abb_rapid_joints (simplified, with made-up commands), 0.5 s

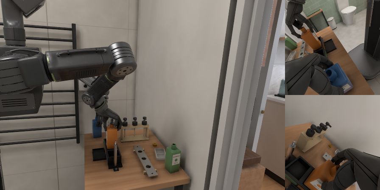R joints 102 6 -127 119 51 -77 133, 420 3 139, 0 -1 -100, 99 -15 0, 44, tips 13 9 105, 20 66 105, 5 66 105, -8 35 47, -18 35 43. L joints 83 58 -113 103 111 -55 -54, 396 221 91, -22 19 -96, 3 98 19, 45, tips 13 -9 104, 20 -66 105, 6 -67 105, -9 -36 47, -18 -36 43. Torso joints 785. Base. Camera 156 -821 517, 45 86 -23, 89 -45 4
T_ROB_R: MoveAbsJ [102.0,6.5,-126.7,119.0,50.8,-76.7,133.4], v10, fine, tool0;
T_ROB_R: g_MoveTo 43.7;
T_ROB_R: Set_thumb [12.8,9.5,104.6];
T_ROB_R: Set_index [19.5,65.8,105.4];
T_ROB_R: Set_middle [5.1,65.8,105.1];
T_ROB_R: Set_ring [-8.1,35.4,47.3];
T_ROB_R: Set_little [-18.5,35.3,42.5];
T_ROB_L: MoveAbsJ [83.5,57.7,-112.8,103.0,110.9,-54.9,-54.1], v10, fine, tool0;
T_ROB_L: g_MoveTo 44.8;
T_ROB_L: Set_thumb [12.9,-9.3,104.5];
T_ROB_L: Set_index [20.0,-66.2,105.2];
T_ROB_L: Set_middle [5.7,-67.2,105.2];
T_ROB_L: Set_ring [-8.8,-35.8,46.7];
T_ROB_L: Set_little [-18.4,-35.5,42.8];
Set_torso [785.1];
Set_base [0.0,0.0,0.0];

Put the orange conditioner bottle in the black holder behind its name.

T_ROB_R: MoveAbsJ [98.0,4.6,-129.7,115.9,46.9,-76.2,135.5], v80, fine, tool0;
T_ROB_R: g_MoveTo 45.3;
T_ROB_R: Set_thumb [12.7,8.0,104.7];
T_ROB_R: Set_index [19.5,67.1,105.5];
T_ROB_R: Set_middle [5.2,67.0,105.3];
T_ROB_R: Set_ring [-8.1,35.5,47.2];
T_ROB_R: Set_little [-18.2,35.3,42.4];
T_ROB_L: MoveAbsJ [83.6,57.8,-112.8,103.2,110.9,-55.1,-53.9], v10, fine, tool0;
T_ROB_L: g_MoveTo 30.3;
T_ROB_L: Set_thumb [14.2,-31.0,100.6];
T_ROB_L: Set_index [18.9,-54.0,103.3];
T_ROB_L: Set_middle [4.5,-57.3,102.2];
T_ROB_L: Set_ring [-9.0,-36.0,46.3];
T_ROB_L: Set_little [-18.1,-35.6,43.0];
Set_base [-0.2,0.1,0.0];
